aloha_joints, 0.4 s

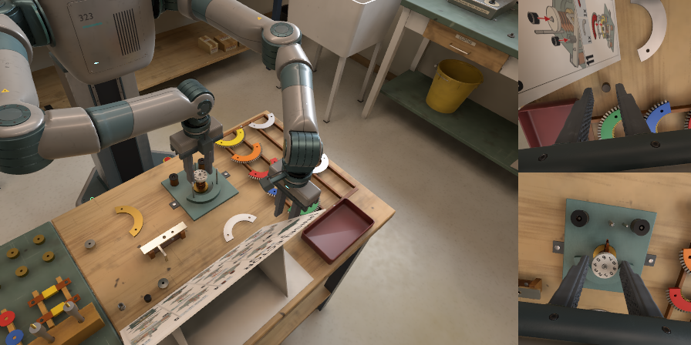R joints 92 17 -98 107 -90 83 -91, 531 1 73, 0 0 -100, 0 100 0, 49. L joints 90 11 -99 53 -84 82 -49, 776 99 55, 0 0 -100, -100 -1 0, 35. Torso joints 649. Base. Camera 1067 -339 821, -44 48 -76, 66 75 9
[1.570, 0.199, -1.735, 0.917, -1.474, 1.435, -0.854, 0.28, 1.613, 0.296, -1.704, 1.862, -1.575, 1.440, -1.580, 0.38, 0.649, 0.000, 0.000, 0.000]

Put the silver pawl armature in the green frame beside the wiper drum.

[1.570, 0.199, -1.735, 0.917, -1.474, 1.435, -0.854, 0.28, 1.666, 0.331, -1.662, 1.864, -1.508, 1.484, -1.618, 0.69, 0.649, 0.000, 0.000, 0.000]
